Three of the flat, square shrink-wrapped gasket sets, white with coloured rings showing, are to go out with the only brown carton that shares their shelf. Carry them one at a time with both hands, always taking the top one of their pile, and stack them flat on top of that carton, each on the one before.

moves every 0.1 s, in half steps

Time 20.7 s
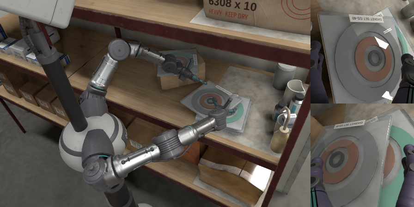C544 R552698447532544584582532452083t500450596i508549597m492549597e493670379 L530692480576565500535458416083t500550596i508451597m492451597e448639478

R490510507497492500500 L487532498501492499500
R491514506499496501500 L493538499501494499500
R494520506500498500500 L499536496
R493522507 L503530494
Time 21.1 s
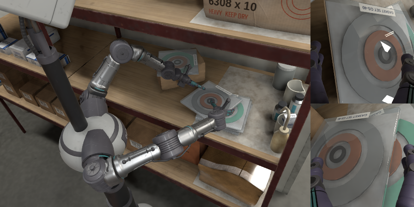C544 R550701448528545585584532455083t500450596i508549597m492549597e493672381 L529700480576564504539459418083t500550596i508451597m492451597e451639474

R490516510 L507518490
R487508513 L511508486
R486502514 L512502483
R487500515 L512500483
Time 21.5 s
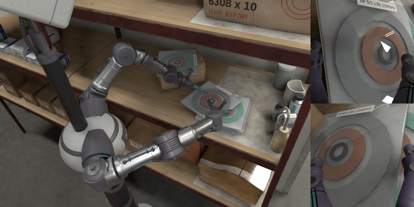C544 R548703450528545585584532455083t500450596i508549597m492549597e493672381 L531702478576564504539459418083t500550596i508451597m492451597e455640471

R489498514 L511498486
R489496511 L509496489
R493490507m500492504 L507488493m500507503
R497482503m500488506 L503480497i500503501m500511505
